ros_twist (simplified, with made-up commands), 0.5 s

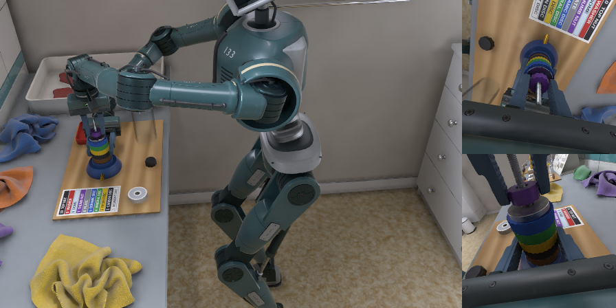R 520 26 78, 0 97 -25, 100 0 0, 55. L 520 28 157, 0 0 -100, 99 12 0, 31. Base. Camera 212 1245 1003, -6 -78 -62, -100 9 -2

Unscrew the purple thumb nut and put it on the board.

right_twist: {linear: {x: 0.000, y: 0.000, z: 0.000}, angular: {x: 0.00, y: 0.00, z: 0.00}}
right_gripper: {position: 0.070}
left_twist: {linear: {x: 0.000, y: 0.000, z: 0.018}, angular: {x: 0.00, y: 0.00, z: 0.01}}
left_gripper: {position: 0.001}
cmd_vel: {linear: {x: 0.000, y: 0.000}, angular: {z: 0.000}}
